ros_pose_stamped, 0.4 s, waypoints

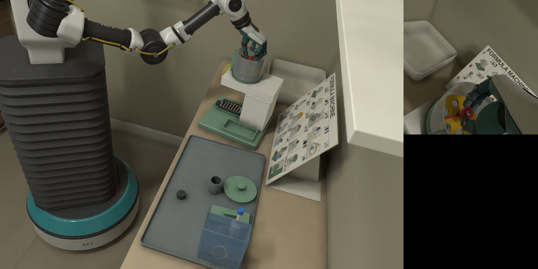R 689 -194 1052, 1 1 -100, 96 -29 0, 15, tips 15 32 124, 23 62 126, 7 62 125, -10 43 56, -22 42 51. Base. Camera 158 -1181 1633, 27 69 -67, 96 -27 11
pose: {position: {x: 0.6892, y: -0.1945, z: 1.0519}, orientation: {x: -0.803, y: -0.595, z: -0.007, w: 0.003}}
gripper: {position: 0.0149}
thumb: {thumb_x: 0.0148, thumb_y: 0.0320, thumb_z: 0.1243}
index: {index_x: 0.0234, index_y: 0.0619, index_z: 0.1256}
middle: {middle_x: 0.0067, middle_y: 0.0617, middle_z: 0.1251}
ring: {ring_x: -0.0104, ring_y: 0.0431, ring_z: 0.0557}
little: {little_x: -0.0220, little_y: 0.0416, little_z: 0.0511}
base: {forward: 0.0000, left: 0.0000, turn_left: 0.000}

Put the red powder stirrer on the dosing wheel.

pose: {position: {x: 0.6889, y: -0.1943, z: 1.0427}, orientation: {x: -0.802, y: -0.597, z: -0.007, w: 0.002}}
gripper: {position: 0.0010}
thumb: {thumb_x: 0.0168, thumb_y: 0.0418, thumb_z: 0.1219}
index: {index_x: 0.0224, index_y: 0.0542, index_z: 0.1233}
middle: {middle_x: 0.0067, middle_y: 0.0591, middle_z: 0.1242}
ring: {ring_x: -0.0102, ring_y: 0.0425, ring_z: 0.0558}
little: {little_x: -0.0213, little_y: 0.0408, little_z: 0.0513}
base: {forward: 0.0010, left: 0.0003, turn_left: 0.000}
